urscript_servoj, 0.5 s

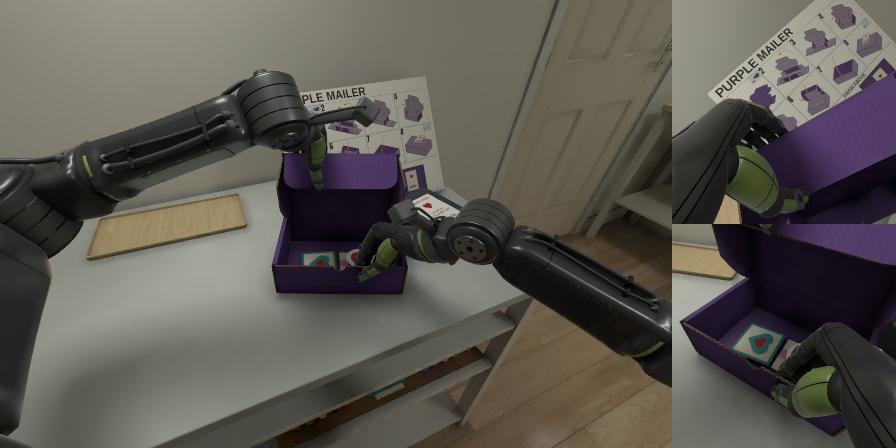R joints 71 26 -69 99 67 -57 55, 494 63 58, -21 48 -85, 91 42 1, 0, tips 14 41 124, 18 54 125, 3 52 125, -13 49 121, -28 52 109. L joints 95 40 -76 103 47 -84 74, 596 162 198, 32 -5 -95, -93 -21 -31, 56, tips 15 -11 124, 21 -82 125, 4 -82 125, -13 -83 121, -28 -85 110. Torso joints 260. Base. Head 13 37. Camera 106 20 462, 77 18 -61, 22 -97 0
servoj([1.2307, 0.4587, -1.1962, 1.7339, 1.1673, -1.0004, 0.9574]) # right
rq_move(255) # right
set_thumb([0.014, 0.041, 0.124]) # right
set_index([0.018, 0.054, 0.125]) # right
set_middle([0.003, 0.052, 0.125]) # right
set_ring([-0.013, 0.049, 0.121]) # right
set_little([-0.028, 0.052, 0.109]) # right
servoj([1.6654, 0.7019, -1.3269, 1.8012, 0.8200, -1.4665, 1.2857]) # left
rq_move(106) # left
set_thumb([0.015, -0.011, 0.124]) # left
set_index([0.021, -0.082, 0.125]) # left
set_middle([0.004, -0.082, 0.125]) # left
set_ring([-0.013, -0.083, 0.121]) # left
set_little([-0.028, -0.085, 0.110]) # left
set_torso([0.260])
set_base([0.000, 0.000, 0.0000])
set_head([0.2252, 0.6532])

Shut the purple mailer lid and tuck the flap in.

servoj([1.2260, 0.4599, -1.1935, 1.7303, 1.1771, -0.9946, 0.9540]) # right
set_thumb([0.015, 0.057, 0.118]) # right
set_index([0.020, 0.044, 0.121]) # right
set_middle([0.004, 0.047, 0.123]) # right
set_ring([-0.012, 0.047, 0.120]) # right
set_little([-0.032, 0.051, 0.109]) # right
servoj([1.6645, 0.6980, -1.3269, 1.7954, 0.8167, -1.4632, 1.2844]) # left
rq_move(136) # left
set_thumb([0.015, -0.019, 0.124]) # left
set_index([0.021, -0.077, 0.125]) # left
set_middle([0.004, -0.077, 0.125]) # left
set_ring([-0.013, -0.075, 0.121]) # left
set_little([-0.028, -0.078, 0.110]) # left
set_base([0.000, 0.000, -0.0001])
set_head([0.2265, 0.6538])
